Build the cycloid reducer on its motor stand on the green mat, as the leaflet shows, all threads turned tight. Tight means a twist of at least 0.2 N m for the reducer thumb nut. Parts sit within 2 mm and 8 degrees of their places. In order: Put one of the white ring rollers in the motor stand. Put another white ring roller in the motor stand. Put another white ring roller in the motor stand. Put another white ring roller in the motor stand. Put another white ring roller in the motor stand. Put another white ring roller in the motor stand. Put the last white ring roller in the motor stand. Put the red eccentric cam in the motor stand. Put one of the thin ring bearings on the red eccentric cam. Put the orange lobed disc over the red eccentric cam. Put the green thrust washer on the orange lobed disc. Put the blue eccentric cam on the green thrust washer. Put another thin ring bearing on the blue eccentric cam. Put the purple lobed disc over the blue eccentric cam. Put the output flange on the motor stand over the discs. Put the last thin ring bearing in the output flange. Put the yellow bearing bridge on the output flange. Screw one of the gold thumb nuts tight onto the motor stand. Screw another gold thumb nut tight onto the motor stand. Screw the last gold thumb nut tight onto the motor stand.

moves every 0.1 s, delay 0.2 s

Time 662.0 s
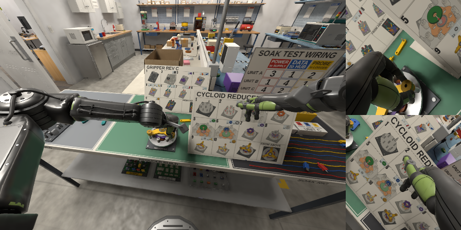C542 R568568314500600500479500598000t556604574i520576625m504633618r490574620l460623585e632550253 L499609336500600500455500411009t519470624i515437625m507455563r490457556l478458551e412546304 E500541

L499499500500511500500e494496497
L498499500500508500500
hold
hold
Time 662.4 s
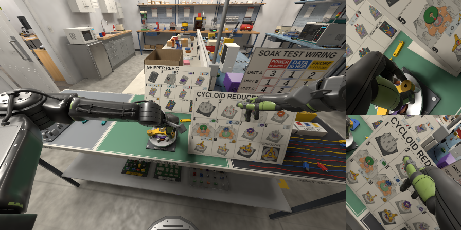C542 R568568314500600500479500598000t556604574i520576625m504633618r490574620l460623585e632550253 L499609336500600500448500414009t518470624i516437625m507455563r490457556l478458551e411546303 E500541

hold
L498499500500507500500t494461480
L499499500500512500500
L498499500501509500500
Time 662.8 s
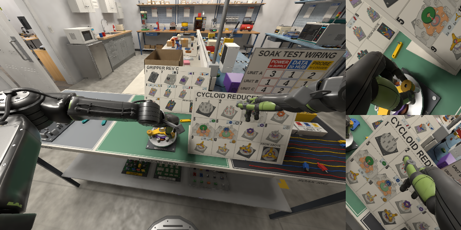C542 R568568314500600500479500598000t556604574i520576625m504633618r490574620l460623585e632551252 L499609336500600500446500416009t518470624i516436625m507455563r490457556l478458551e411546303 E500541

hold
hold
L501500493t512479489i506534480
Lt510491497i505530482
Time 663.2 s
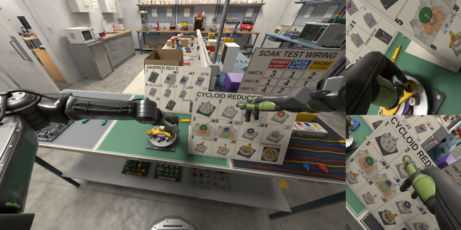C542 R568569314500600500479500598000t556604574i520576625m504633618r490574620l460623585e632550252 L499609337500600502438501422000t508443613i517444623m507454562r490457556l478458551e409546302 E500541

Li505528484
Lt510489495i506530482
Lt509488494i506532481
Li507533480
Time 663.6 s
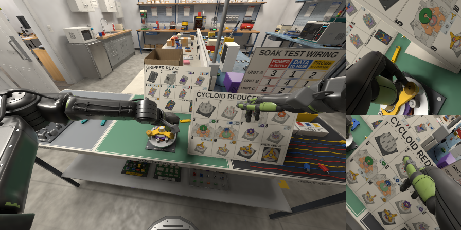C542 R567568313500600500479500598000t556604574i520576625m504633618r490574620l460623585e632550251 L499609337500600502438501422000t509442614i517445623m507453562r490457556l478458551e409546301 E500541

Li507533481l500500499
Lt508495497i505526487m500500498r500499498l500499498
Lt507502501i503518493m500499498
Lt507509504i503510497r500499498l500499498
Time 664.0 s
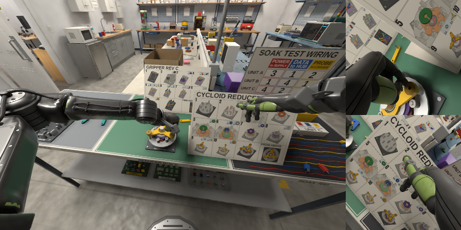C542 R567569313500600500479500598000t556604574i520576625m504633618r490574620l460623585e632550251 L499608337500600502438501422000t509442614i517445624m507453563r490457556l478458551e409546301 E500541

Lt506517506i502503500m500500498r500499498
Lt505519507i501501501m500502500r500499500l500501501
L500501493498501500500t504508504i501512496m500503503r500501503l501502503
L500502496t505494498i504527487m500503505r500501504l501502504
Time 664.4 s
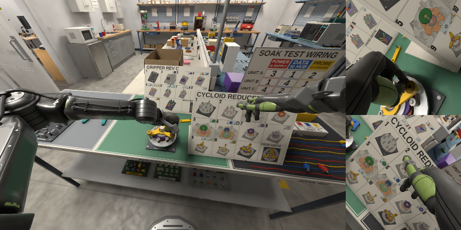C542 R568568313500600500479500598000t556604574i520576625m504633618r490574620l460623585e632550251 L499608337500600502438502422000t511447615i518440626m507453561r490456553l477457549e409546301 E500541

L500502498t507482491i507538476m500501503l501501502
L499501501t507481490
L498498503m500499499r500500499
L497493502t509481489i508533479m500500498l500499499
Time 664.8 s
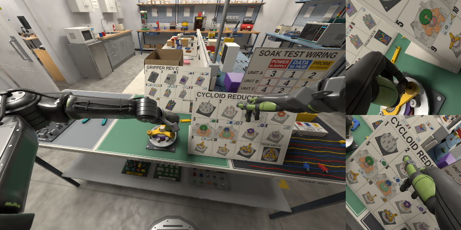C542 R568568313500600500479500598000t556604574i520576625m504633618r490574620l460623585e632550251 L499608338500600501437501422000t511448616i516445625m507456565r490457557l478459552e409546302 E500541

L498490500t506512509i499493503m500501510r500502509l501502508
L499487498t506513509
L500483498t506511508i497483507l501502507
L500484499t508501501i499500500m500500503r500500502
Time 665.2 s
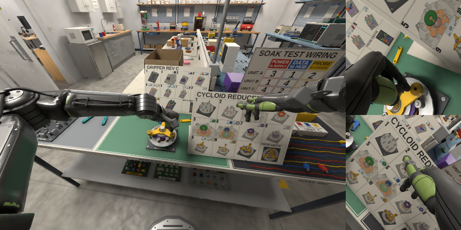C542 R568568313500600500479500598000t556604574i520576625m504633618r490574620l460623585e632550252 L499605340500600500437500422000t508448619i518455621m507456568r490459561l478460555e410545302 E500541

L499488499t510486493i503516492m500500498r500500498l500500498
Lt510485493i503517492m500500497r500500497l501500497
Lt508494497i502506497m500500497r500500497
L499499499t507503501i501497502r500500498
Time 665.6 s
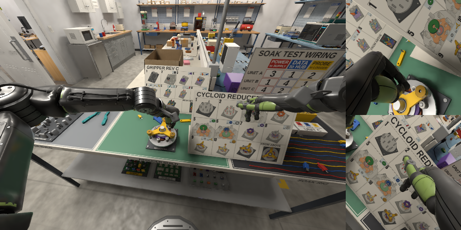C542 R568568314500600500479500598000t556604574i520576625m504633618r490574620l460623585e632551252 L499600340500600500437500422000t508448620i518455621m507456572r490459565l479461559e409542301 E500541

L493493496t505508502i500491503
L486486492t504522504i499481505m500501501r500500501l500500501
L477483488500498500500t502534504i498469505m500501504r500500502l500500502
L471483484500495500500t501535504i500467505
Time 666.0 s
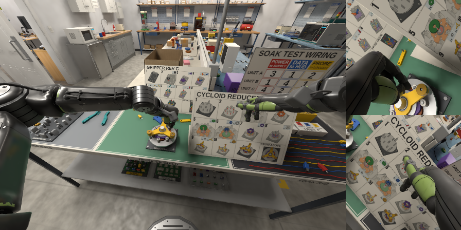C542 R568569314500600500479500598000t556604574i520576625m504633618r490574620l460623585e632551252 L497598339500600500437500422000t509450619i519454622m507456570r490460562l479461557e408541301 E500541

L469487484500491500500t502522501i498480501r500500502l500500502
L470493484500488500500r500500502
L472498485500487500500t503503500i498498499e481496483
L472499486499487500500
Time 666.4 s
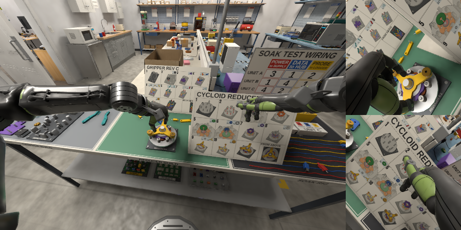C542 R568568314500600500479500598000t556604574i520576625m504633618r490574620l460623585e632551252 L485592333500600500445501416031t512485623i518421627m507457574r490460565l479461559e398539294 E500541

L472499486499487500500i499500499
L473499485500487500500
L476499487500489501500t502499501i499501499
L480499489500491501500t501499501
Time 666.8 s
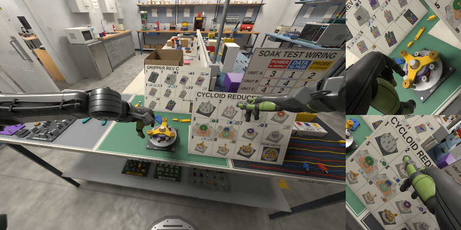C542 R568569314500600500479500598000t556604574i520576625m504633618r490574620l460623585e632551252 L473592326501600500463500407033t514486623i516420626m507457574r490460566l479461559e390538286 E500541

L488500493500494500500
hold
L499499499
hold
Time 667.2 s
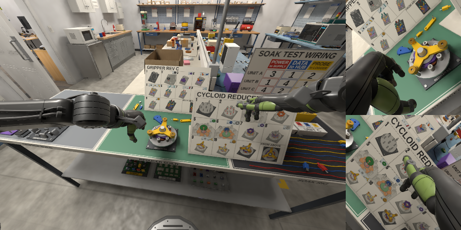C542 R568568314500600500479500598000t556604574i520576625m504633618r490574620l460623585e633551252 L466592323501600501474501403032t515486624i515421625m507457574r490460566l479461559e385539280 E500541

hold
L492495495
L482490489
L475486484
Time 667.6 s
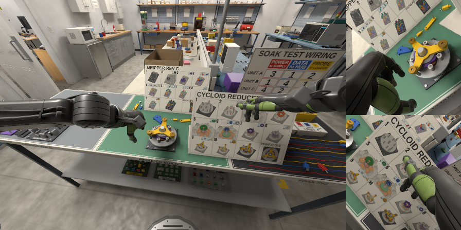C542 R568569314500600500479500598000t556604574i520576625m504633618r490574620l460623585e632551252 L466592323500600500474500403032t515485624i515421625m507457574r490460566l479461559e385539280 E500541

L470484482
L472485483
L478488486499500501500
L487492492
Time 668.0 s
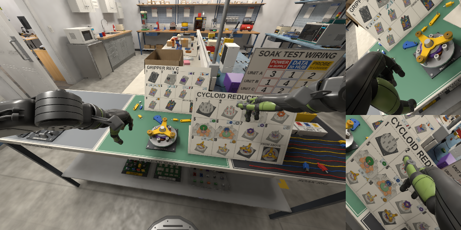C542 R568568314500600500479500598000t556604574i520576625m504633618r490574620l460623585e633551252 L455586316501600501474501403032t515485624i515421625m507457574r490460566l479461560e377541268 E500541

L496497497
L499499499
hold
hold
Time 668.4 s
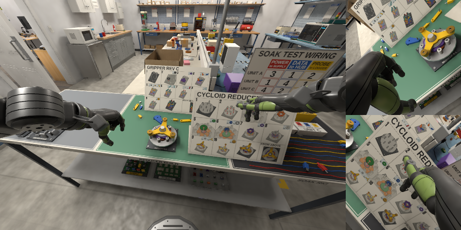C542 R568568314500600500479500598000t556604574i520576625m504633618r490574620l460623585e633551253 L450583314500600500474500403032t515485624i515421625m507457574r490460566l479461560e373543261 E500541

hold
hold
hold
hold
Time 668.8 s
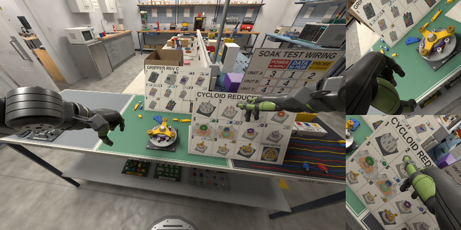C542 R568568314500600500479500598000t556604574i520576625m504633618r490574620l460623585e633551253 L450583313500600500474500403032t515485624i515421625m507457574r490460566l479461560e373543261 E500541

hold
hold
hold
hold
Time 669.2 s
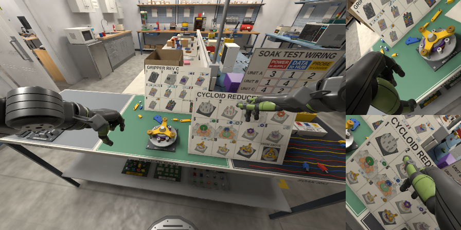C542 R568568314500600500479500598000t556604574i520576625m504633618r490574620l460623585e633551252 L450583313500600500474500403032t515485624i515421625m507457574r490460566l479461560e373543261 E500541

done
